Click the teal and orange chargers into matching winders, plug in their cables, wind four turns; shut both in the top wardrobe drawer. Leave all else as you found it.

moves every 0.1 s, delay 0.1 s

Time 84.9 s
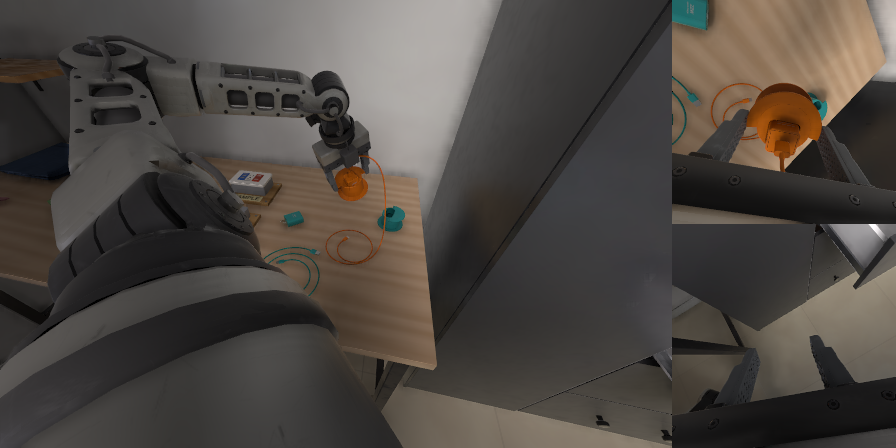C542 R612594237526585545587500450057e585582150 L513581375522593531586467538078e433523334 E557542

R500500502 L515500498500503500500 B500500516
L516500498500503499500 B500500517
R500500502 L517500497500503499500 B500500518
R499500502 L517499497500503500500 B500500519
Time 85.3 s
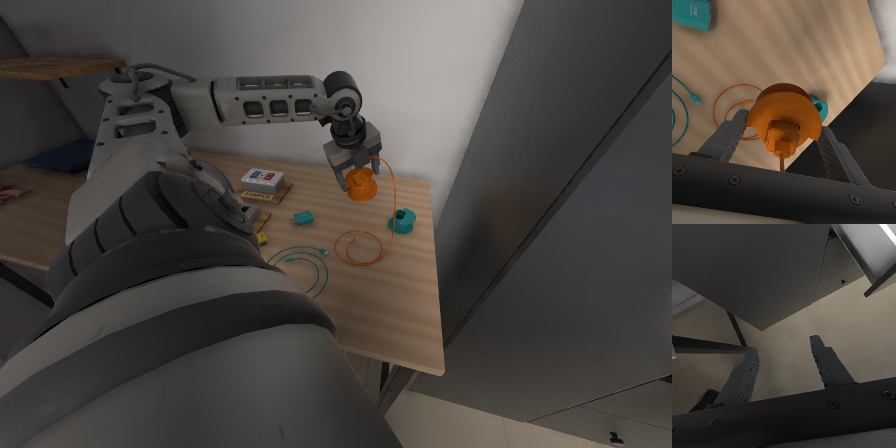C542 R612594238526585546587500451057e585582151 L519581374524593529588467535078e436531338 E557542

R499500502500499500500 L518499497501504500500 B500500520
L520500496501504500500 B500500521
R500500501 L521500495500504500500 B500500521
R500500502 L522500495500504500500 B500500522
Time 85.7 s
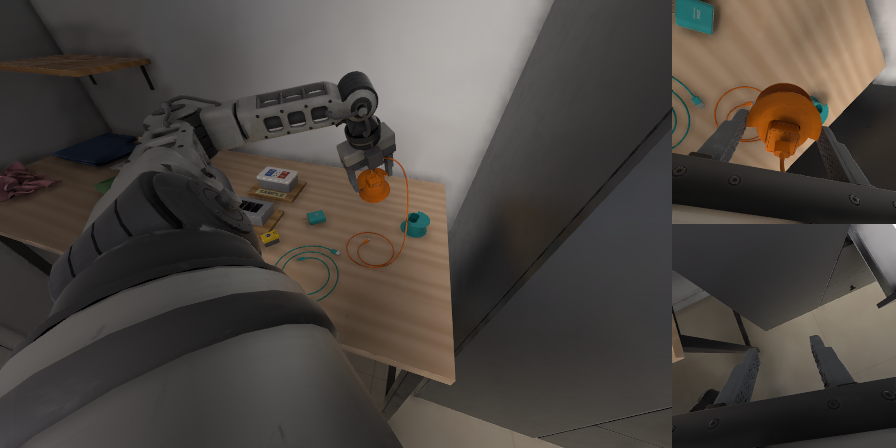C542 R612594239526585546587500452057e586583152 L527581372525592529589466530078e443543341 E557542

L522500495500504500500 B500500523
R500500501 L522500494500504500500 B500500523
L523500493500504500500 B500500523
R500500501 L524500492500505500500 B500500524
